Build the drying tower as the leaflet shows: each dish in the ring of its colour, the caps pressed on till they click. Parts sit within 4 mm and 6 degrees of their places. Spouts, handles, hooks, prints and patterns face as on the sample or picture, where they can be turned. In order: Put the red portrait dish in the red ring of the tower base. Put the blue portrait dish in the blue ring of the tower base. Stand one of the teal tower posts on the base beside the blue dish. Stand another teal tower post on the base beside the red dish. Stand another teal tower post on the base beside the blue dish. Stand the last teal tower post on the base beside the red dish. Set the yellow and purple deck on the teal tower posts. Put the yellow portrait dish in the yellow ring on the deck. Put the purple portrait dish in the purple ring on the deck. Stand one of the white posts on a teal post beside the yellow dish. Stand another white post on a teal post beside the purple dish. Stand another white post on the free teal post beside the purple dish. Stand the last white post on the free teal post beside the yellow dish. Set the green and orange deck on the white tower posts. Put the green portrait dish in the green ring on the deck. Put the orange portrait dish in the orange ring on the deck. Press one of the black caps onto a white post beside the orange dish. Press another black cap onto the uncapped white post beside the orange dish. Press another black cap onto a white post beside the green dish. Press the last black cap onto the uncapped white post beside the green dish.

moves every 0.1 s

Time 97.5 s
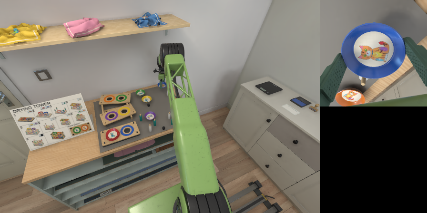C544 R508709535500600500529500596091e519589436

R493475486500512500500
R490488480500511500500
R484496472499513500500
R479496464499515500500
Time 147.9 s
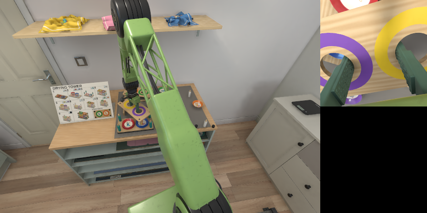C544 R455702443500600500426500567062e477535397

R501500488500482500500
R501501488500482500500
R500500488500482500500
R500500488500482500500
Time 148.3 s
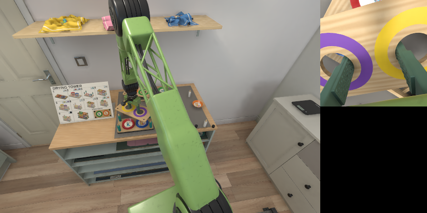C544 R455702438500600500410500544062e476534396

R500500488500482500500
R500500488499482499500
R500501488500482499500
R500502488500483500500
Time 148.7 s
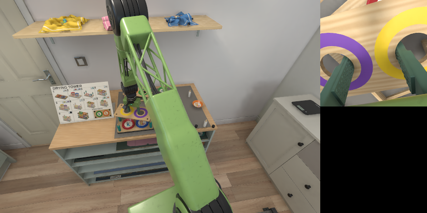C544 R455703433500600500402500520062e474533394

R500502488500483500500
R501503489500482500500
R500504492500485500500
R500504496500490500500
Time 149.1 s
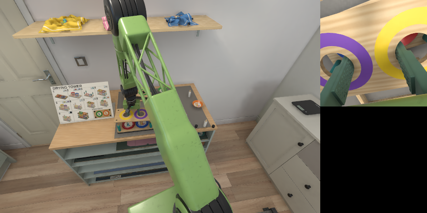C544 R455705428500600500400500491062e473533393

R500503498499494500500
hold
hold
hold
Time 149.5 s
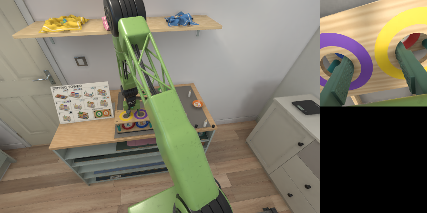C544 R455705428500600499401500486062e473533394

R501504500501500500500
R501510500
R500512500
R500511500
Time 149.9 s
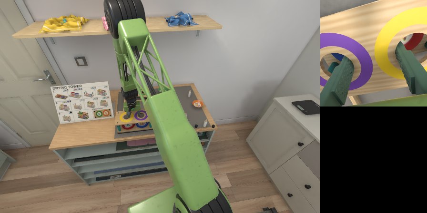C544 R455709428500600500401500486062e472536395

R500510500
R500510500
R500510500
R500508500
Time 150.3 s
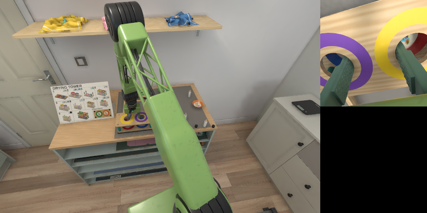C544 R455714428500600500401500486062e470540398

R500504500
hold
hold
R500500500
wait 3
R500500500500500500513
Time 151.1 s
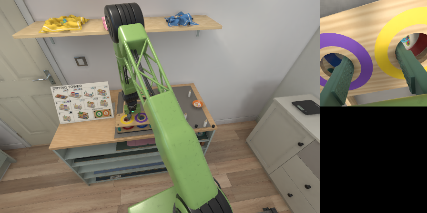C544 R455715428500600500401500485062e470540398

hold
hold
hold
R500498500
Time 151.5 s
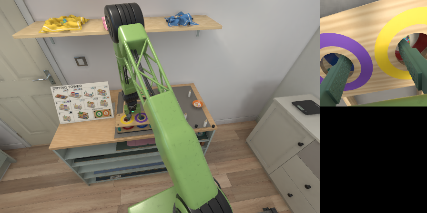C544 R455715428500600500401500485075e470541398

R500493500
R501485500500501500500
R502478501500503500500
R504475504500507500529
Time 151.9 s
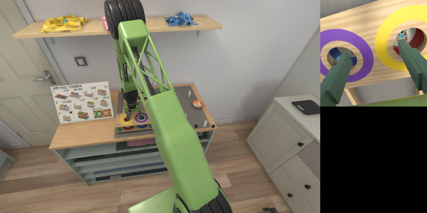C544 R455710428500600500401500487075e472536395

R508475510500512500500
R512479516500516500500
R515485520500518500500
R517491522500519500500
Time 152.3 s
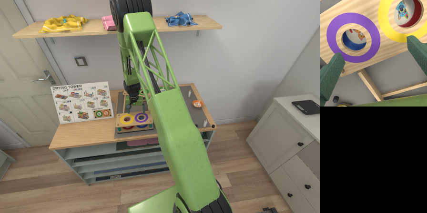C544 R460699434500600500401500510104e479529394

R519496524500519500500
R519498524500518500500
R519501524500518500500
R519503523500518500500
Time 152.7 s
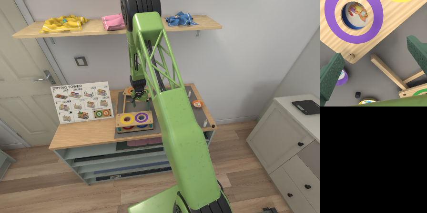C544 R468698443500600500406500535104e487531398

R519504524500518500500
R519503524500518500500
R519504524500518500500
R519505524500518500500
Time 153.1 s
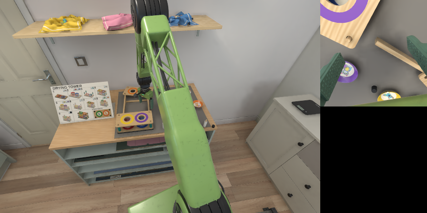C544 R477700456500600500422500563104e494535404

R519505523500518500500
R519504524501518500500
R519504524501518500500
R519505524500518500500
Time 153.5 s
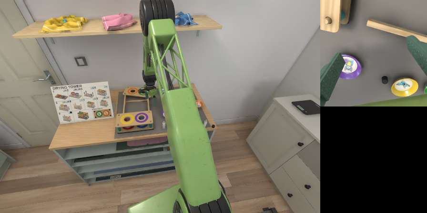C544 R485701465500600500440500580104e501539409

R519505524500518500500
R519504523500518500500
R519504523500519500500
R519505524501519500500
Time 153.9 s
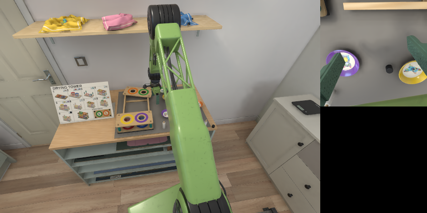C544 R494704477499600499469500595104e507544414

R519505524501518499500
R519504523500518500500
R519504524500518500500
R520505524500518500500
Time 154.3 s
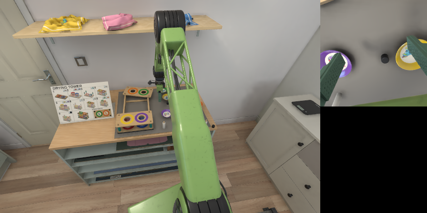C544 R503706487500600500497500600104e514550419

R518505524500518500500
R518506523500518500500
R519508523501518500500
R519509523501518500500
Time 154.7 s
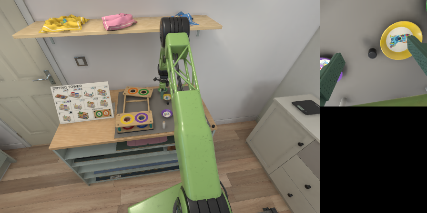C544 R511709498500600500525500597104e520557424

R518510522500518500500
R516513521500518500500
R514516518501517500500
R510517513500514499500
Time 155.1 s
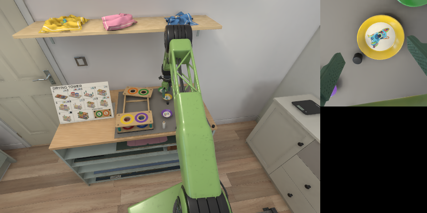C544 R518713506500600500548500588104e525566429

R506514507500510499500
R502509502501506500500
hold
hold
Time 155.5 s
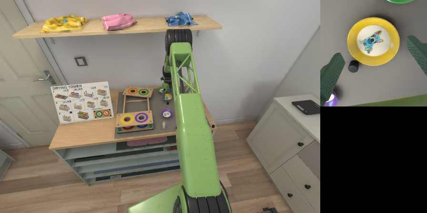C544 R520718509500600500559500581104e526570430

hold
R500504500
R500510501
R500515501
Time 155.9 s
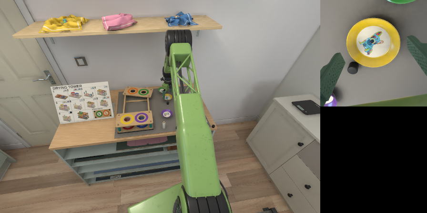C544 R520720509500600500559500581104e526572431

R500517500
R500515499
R500510500
R500505500
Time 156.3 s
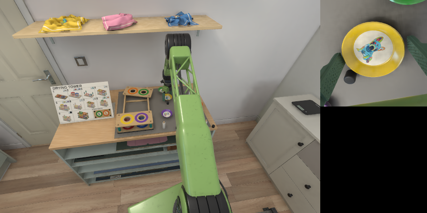C544 R520727509500600500559500581104e525576433

hold
hold
R500500500500500500480
hold
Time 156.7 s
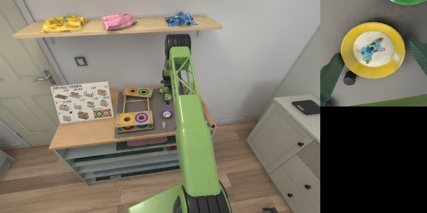C544 R520727509500600500559500581104e525577433

hold
hold
hold
hold
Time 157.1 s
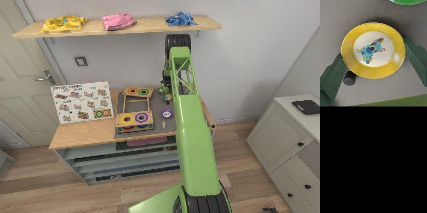C544 R520727509500600500559500581089e525577433

R500499500500500500492
R500498500
R500495500
R500490500
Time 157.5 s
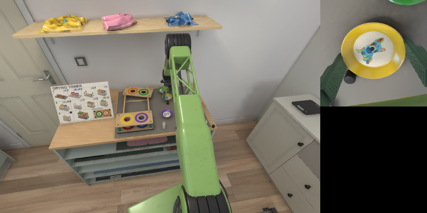C544 R520726509500600500559500581089e525576433

R499479498
R497467496
R491459491499498500500
R484458484499497500500
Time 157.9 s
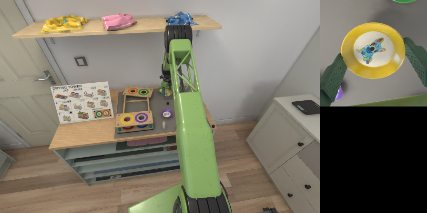C544 R517711506500600500558500582089e524565428

R477463475500496500500
R470472468500495500500
R466482465499494500500
R465490463499494500500
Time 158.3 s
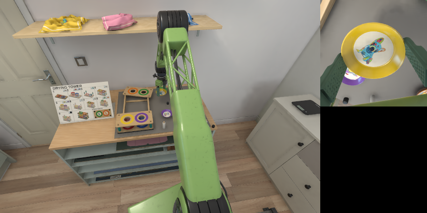C544 R506700494500600500552500586089e516549419

R464495462500494500500
R463498461500493500500
R463499462499493500500
R464499461499494500500
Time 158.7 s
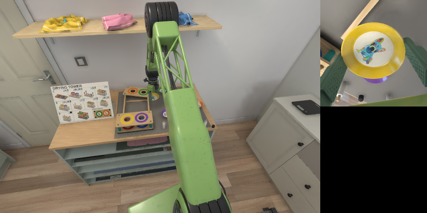C544 R488699474500600500542500591089e504541411

R464499462500494500500
R464499462500494500500
R464499461499494500500
R464499462499493500500
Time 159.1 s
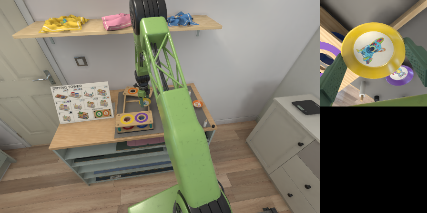C544 R472699457501600500533500594089e492535404

R464499462500493501500
R463500461500494501500
R463500461499494500500
R464500462499494500500
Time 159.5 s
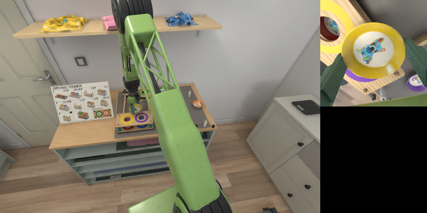C544 R457698442500600500525500597089e479532395

R466502464500494500500
R469504467500494500500
R475506475499496500500
R486507484499498500500
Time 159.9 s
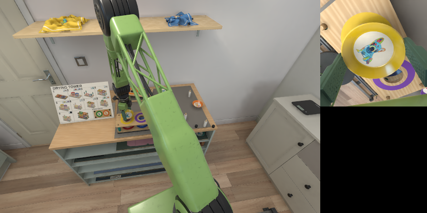C544 R443701427500600500516500599089e467531388

R494506493
R498502498500499500500
hold
hold
hold
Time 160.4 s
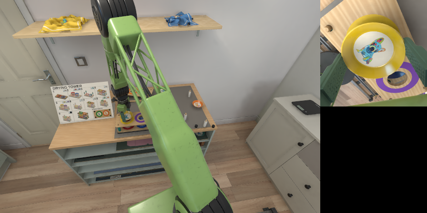C544 R442702426500600500515500599089e465532388

R500504500
R500508500
R500510500500499501500
R500510500
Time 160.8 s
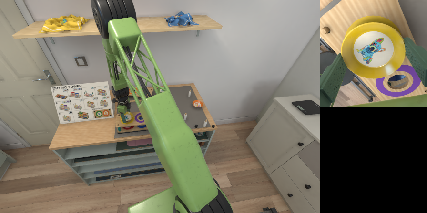C544 R442704426500600500514500599089e464534389

R500510499
R500508500
R500504500
hold
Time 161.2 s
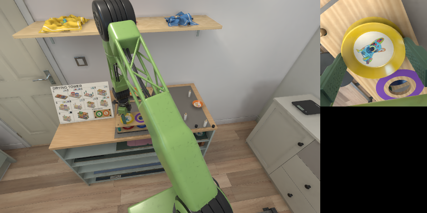C544 R442707426500600500514500599089e463536391

hold
R500501500500500500515
hold
hold
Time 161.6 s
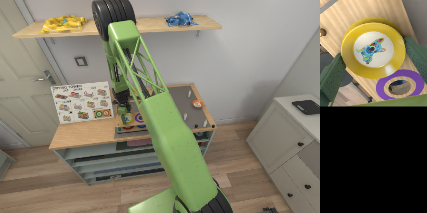C544 R442708426500600500514500599100e463536391

hold
R500496500
R500490500
R502485501500501500500
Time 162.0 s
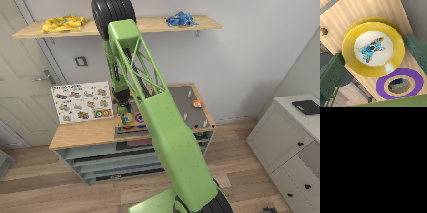C544 R442706426500600500514500599104e464535390

R506483502
R516485506500504500500
R528488511500509500500
R539491515500513500500
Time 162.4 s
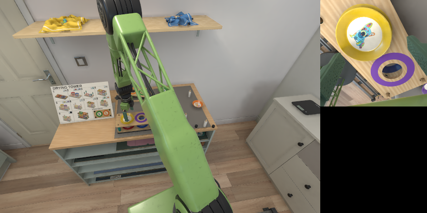C544 R449699429500600500521500598104e471529389

R546494518500515500500
R549495520500516500500
R550496521500517500500
R550497520500517500500
